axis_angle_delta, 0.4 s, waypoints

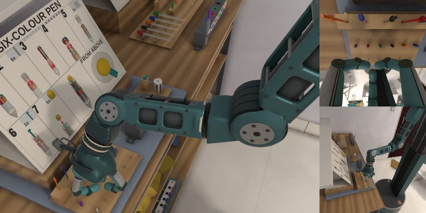R 448 130 66, -2 -4 -100, -44 -89 4, 12, tips 0 -15 136, 12 7 136, -13 7 137. Base. Camera 146 419 760, 32 -61 -73, -89 -46 0

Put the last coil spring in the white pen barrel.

position: -1.0 4.5 -1.5; rotation: 0.87 -0.50 0.08 2.4; gripper: 1.3; thumb: 0.0 0.0 0.0; index: 0.0 0.0 -0.1; middle: 0.0 0.0 0.0
base: 0.0 0.0 0.1
